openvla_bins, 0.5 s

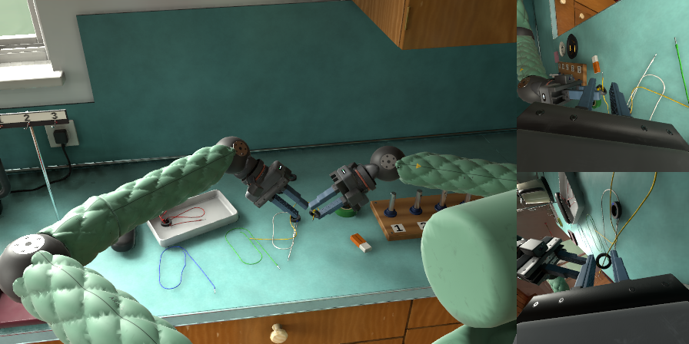R 148 94 1311, -83 55 12, 51 65 57, 28. L 97 87 1261, 76 60 23, -62 59 51, 26. Camera 889, -2 -83 -56

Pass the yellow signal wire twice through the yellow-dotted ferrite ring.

129 128 128 128 128 128 1 151 146 137 89 128 135 53
